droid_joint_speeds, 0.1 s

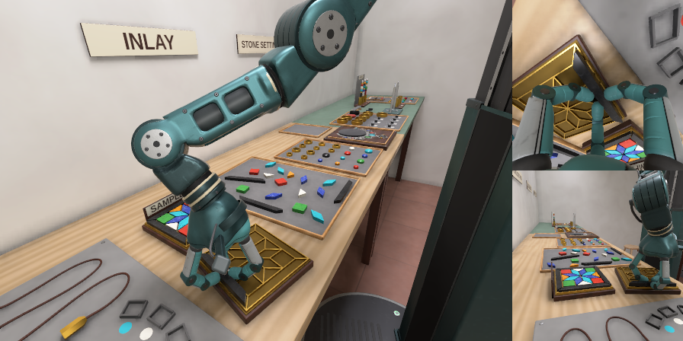R joints -36 33 36 23 -101 37, 375 258 19, 1 -3 -100, 100 -6 2, 16, tips 0 -15 136, 17 10 136, -13 8 136. Torso joints 811. Base. Camera 225 534 352, 27 -87 -41, -96 -27 -5

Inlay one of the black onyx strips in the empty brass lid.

[0.00, 0.00, 0.00, 0.00, 0.00, 0.00, 0.99, 0.000, 0.000, 0.000, 0.020, 0.025, 0.020, -0.020, -0.005, 0.006, 0.000, 0.000, 0.000, 0.00]
